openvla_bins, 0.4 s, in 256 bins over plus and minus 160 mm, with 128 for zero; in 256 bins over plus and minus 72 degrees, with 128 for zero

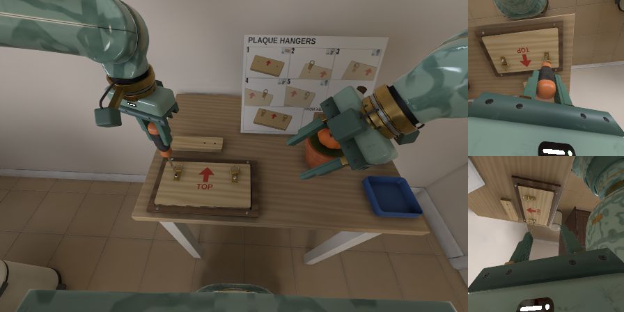R 120 2 347, -59 43 69, 24 90 -35, 56. L -163 -43 426, 0 58 81, -93 -30 21, 29. Base. Head 1 54. Camera 515, 0 -59 -80

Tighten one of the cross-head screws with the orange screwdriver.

128 128 128 128 128 128 130 128 132 133 128 115 110 1 128 128 128 128 128
